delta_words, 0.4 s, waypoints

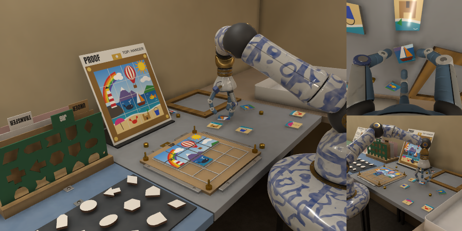R 187 460 1168, 0 100 0, -49 1 87, 61, tips 0 -39 146, 33 19 146, -34 19 147. Base. Camera 1321, -2 37 93, 100 6 0

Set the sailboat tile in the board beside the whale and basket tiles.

R down 4 tipaway 0 close 14t500505500i495497499m506497499 B500500500
